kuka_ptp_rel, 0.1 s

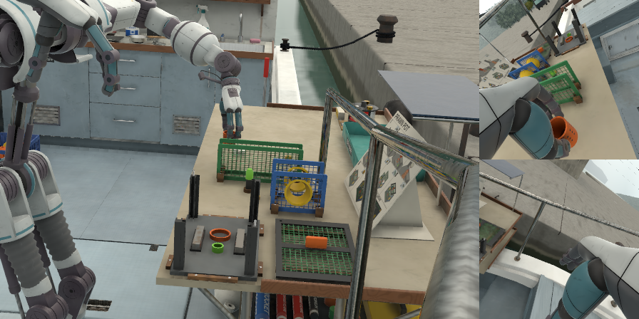R joints 15 86 37 95 87 -94 2, 500 -689 1418, 0 0 -100, 100 0 0, 119, tips 21 -14 152, 30 130 154, 6 130 155. L joints 69 93 -78 113 113 -43 -52, 477 466 991, 0 0 -100, -56 83 0, 38, tips 21 -29 153, 30 -88 155, 6 -87 154. Torso joints 550. Base. Camera 1020 -1632 1659, -22 92 -33, 97 25 6

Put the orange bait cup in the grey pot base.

R: PTP_REL {A1 0.04, A2 -0.06, A3 0.07, A4 0.04, A5 -0.04, A6 -0.09, A7 0.00}
L: PTP_REL {A1 1.10, A2 -1.47, A3 1.83, A4 0.04, A5 -1.38, A6 -2.14, A7 3.19}
L: GRIP(22.8)
